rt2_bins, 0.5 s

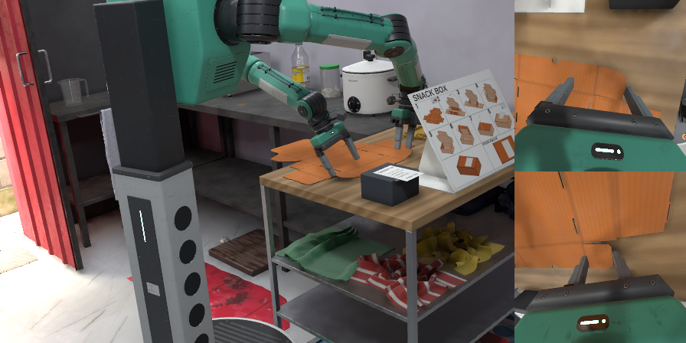R 679 -348 34, -23 6 -97, 93 -26 -24, 47. L 420 -267 40, 11 -43 -90, -93 27 -24, 98. Base. Camera -1125 -1146 629, 74 59 -32, 59 -80 -10

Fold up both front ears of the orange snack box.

0 103 138 151 139 168 129 149 140 126 154 117 89 128 32 128 128 128
